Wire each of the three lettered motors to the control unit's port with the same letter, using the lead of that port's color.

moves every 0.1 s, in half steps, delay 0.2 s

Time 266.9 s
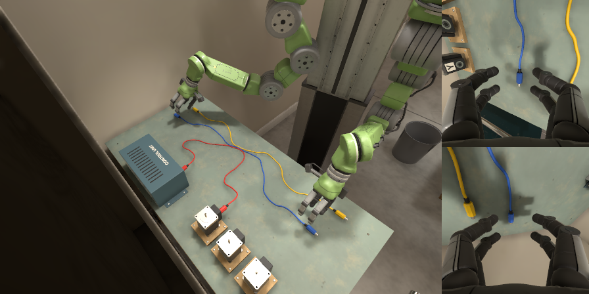C550 R438684467452588504441471425057t519464646i518537646m482536647r482464646e540652453 L558685329466589469568546558057t519536646i518464646m482464646r482536646e630654400

L502500502500500500500
hold
hold
hold
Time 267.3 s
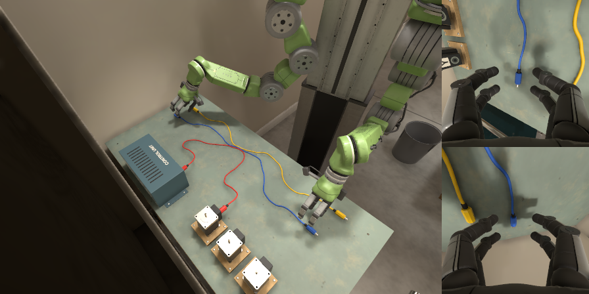C550 R437687467453588505439471427057t519464646i518537646m482536647r482464646e541652453 L558687328468589468565546561057t519536646i518464646m482464646r482536646e630655400

hold
R498500498
hold
hold
hold
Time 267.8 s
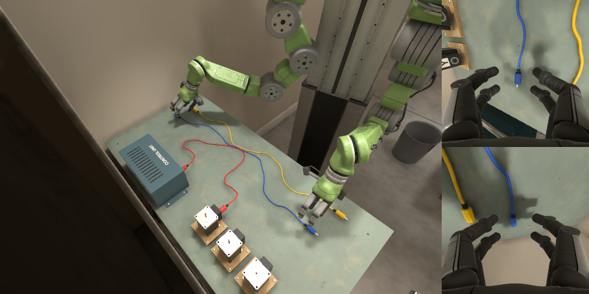C550 R437687467453588505439471426057t519464646i518537646m482536647r482464646e540652453 L558687328468589468565545560057t519536646i518464646m482464646r482536646e630655400

R498502502500502492500t500505500i500495500m500495500r500505500 L498502498506500494500t500495500i500505500m500505500r500495500
R494506502498502482500 L496506494512502488500
R490510502495500472500t500505500m500495500 L492512490519502481500m500505500
R486516502495498466500t500505500i500495500m500495500r500505500 L490518490523502477500t500495500i500504500m500505500r500495500
